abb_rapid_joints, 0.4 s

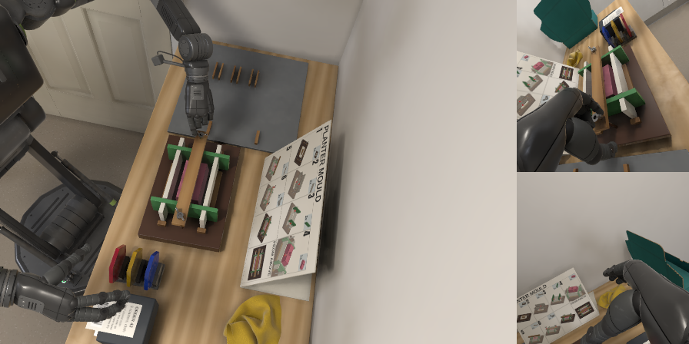R joints 47 56 -28 114 -117 52 -97, 533 -196 384, 30 82 -48, 94 -33 3, 96, tips 15 -12 123, 21 106 124, 4 106 125, -13 107 122, -28 104 102. L joints 46 77 -59 109 98 -49 -35, 396 312 139, 0 0 -100, -56 83 0, 31, tips 15 -17 125, 14 -82 125, 6 -43 74, -10 -41 66, -22 -39 59. Torso joints 376. Base. Camera 807 -281 1151, -15 47 -87, 88 46 10
T_ROB_R: MoveAbsJ [46.5,56.2,-28.5,113.7,-117.5,51.7,-96.7], vmax, fine, tool0;
T_ROB_R: g_MoveTo 96.0;
T_ROB_R: Set_thumb [15.0,-11.9,123.1];
T_ROB_R: Set_index [21.1,105.6,124.2];
T_ROB_R: Set_middle [4.0,106.2,125.3];
T_ROB_R: Set_ring [-12.5,106.7,121.6];
T_ROB_R: Set_little [-28.1,104.4,102.2];
T_ROB_L: MoveAbsJ [46.2,77.4,-59.1,108.9,98.2,-49.0,-35.3], vmax, fine, tool0;
T_ROB_L: g_MoveTo 30.8;
T_ROB_L: Set_thumb [15.0,-17.1,124.6];
T_ROB_L: Set_index [14.2,-82.5,125.4];
T_ROB_L: Set_middle [6.4,-43.4,74.1];
T_ROB_L: Set_ring [-10.1,-40.6,65.7];
T_ROB_L: Set_little [-21.7,-39.3,59.1];
Set_torso [376.2];
Set_base [0.0,0.0,0.0];

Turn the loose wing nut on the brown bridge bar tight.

T_ROB_R: MoveAbsJ [46.6,56.2,-28.5,113.6,-117.5,51.8,-96.7], vmax, fine, tool0;
T_ROB_L: MoveAbsJ [47.1,75.1,-57.7,101.5,101.7,-52.4,-41.5], vmax, fine, tool0;
T_ROB_L: g_MoveTo 26.6;
T_ROB_L: Set_index [15.6,-73.7,125.6];
T_ROB_L: Set_middle [6.4,-43.4,73.6];
T_ROB_L: Set_ring [-10.2,-40.5,65.5];
T_ROB_L: Set_little [-21.3,-38.6,58.3];
Set_base [-0.1,-0.1,0.0];
